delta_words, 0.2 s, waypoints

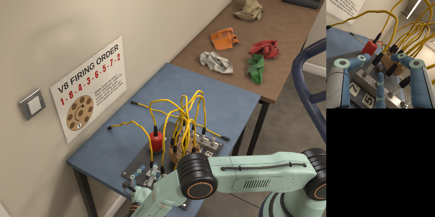R -35 980 688, 26 -10 96, 95 -13 -27, 56, tips 0 -36 146, 30 18 146, -32 18 147. Base. Camera 1904, 1 69 73, 100 -1 0

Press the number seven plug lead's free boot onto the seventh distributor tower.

R left 11 up 1 near 37 tipnear 1 ccw 3 tipright 4 open 1t500500500i501500500m501500500
